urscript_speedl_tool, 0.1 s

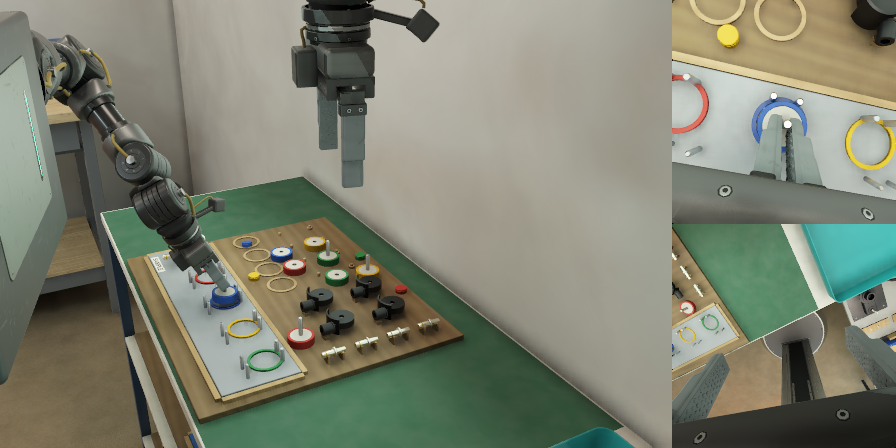R 1 231 673, 0 100 0, 21 0 -98, 110. L -232 650 1145, 42 89 20, 44 0 -90, 6. Base. Camera 1539, -1 42 91, 100 1 0

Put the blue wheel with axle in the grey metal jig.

speedl(in_tool([0.000, 0.000, 0.000, 0.00, 0.00, 0.00]), a=5) # right
rq_move(0) # right
speedl(in_tool([0.009, 0.002, 0.019, 0.00, 0.00, 0.00]), a=5) # left
rq_move(254) # left
set_base([0.000, 0.000, 0.00])
